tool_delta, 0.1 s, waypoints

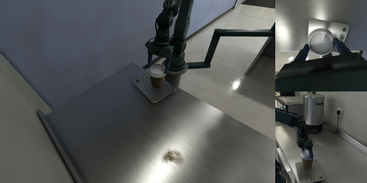R 70 437 567, -12 98 -18, -82 0 57, 84. Camera 589, -5 73 68, 100 7 0

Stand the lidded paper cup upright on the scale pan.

R494507521499502503497
